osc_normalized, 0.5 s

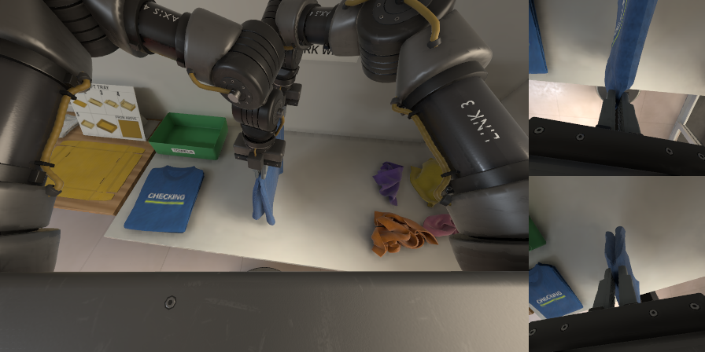R 635 -55 384, 0 0 -100, -26 -97 0, 8. L 400 10 385, 0 0 -100, -26 -97 0, 6. Base. Head 0 56. Camera 122 0 785, 56 0 -83, 0 -100 0

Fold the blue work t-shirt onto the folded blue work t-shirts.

[-0.045, -0.154, 0.039, -0.002, -0.003, -0.401, 0.90, 0.107, 0.203, 0.041, 0.008, 0.003, -0.421, 1.00, 0.000, 0.000, 0.000, 0.000, 0.000]
